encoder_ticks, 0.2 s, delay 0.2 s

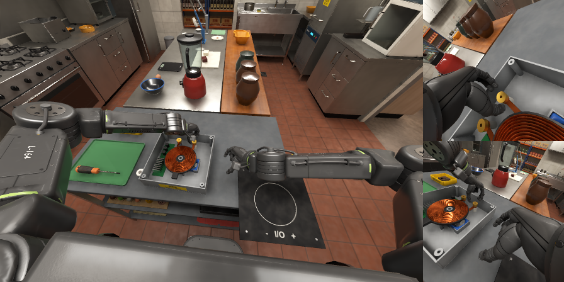R joints 77 46 -103 134 26 -57 106, 403 -24 153, -6 43 -90, 99 16 1, 40, tips 12 3 105, 13 75 105, 5 36 62, -8 34 56, -17 33 50. L joints 86 42 -113 99 48 -41 61, 559 141 89, -2 1 -100, -94 34 2, 36, tips 13 -14 104, 20 -63 106, 5 -63 105, -9 -34 56, -18 -33 50. Torso joints 825. Base. Head 6 51. Camera 129 8 628, 62 6 -78, 10 -99 0
2921,2575,877,3576,2349,1395,3254,40,12,3,105,13,75,105,5,36,62,-8,34,56,-17,33,50,3024,2524,762,3174,2592,1576,2742,36,13,-14,104,20,-63,106,5,-63,105,-9,-34,56,-18,-33,50,825,0,0,2048,2113,2634

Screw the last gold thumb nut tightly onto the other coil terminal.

2921,2576,877,3576,2349,1396,3254,40,12,4,104,13,75,105,6,36,62,-8,34,55,-17,33,50,2982,2370,815,3115,2564,1116,3357,36,13,-14,104,20,-63,106,5,-63,105,-9,-34,56,-18,-33,50,824,0,0,2048,2113,2634
